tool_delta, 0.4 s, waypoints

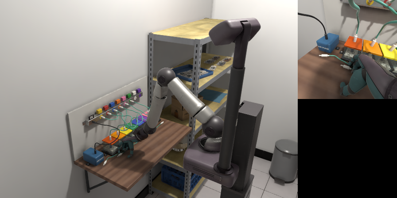R -149 981 1356, -28 88 -38, -81 -1 59, 40, tips 16 11 118, 15 87 120, 6 43 74, -10 40 66, -21 39 60. Base. Camera 1854, 0 41 91, 100 0 0

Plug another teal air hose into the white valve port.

R500498510502500500477t501514489i502482488m500500500r500500500l500500500
